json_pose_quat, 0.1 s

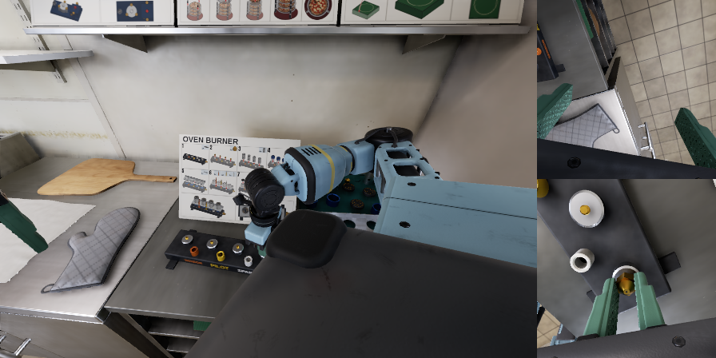R 312 -330 69, 0 0 -100, 17 -99 0, 18. L 431 31 341, 0 0 -100, 0 100 0, 110. Base. Head -55 36. Camera 119 -71 538, 46 -66 -59, -82 -57 0
{"right": {"position": [0.312, -0.330, 0.069], "rotation": [0.002, -0.996, -0.086, 0.001], "gripper": 0.018}, "left": {"position": [0.431, 0.031, 0.341], "rotation": [0.001, 0.000, 1.000, 0.000], "gripper": 0.110}, "base": [0.000, 0.000, 0.000], "head": [-0.960, 0.629]}

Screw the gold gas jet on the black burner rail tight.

{"right": {"rotation": [0.002, -1.000, 0.014, 0.001], "gripper": 0.000}, "head": [-0.958, 0.629]}
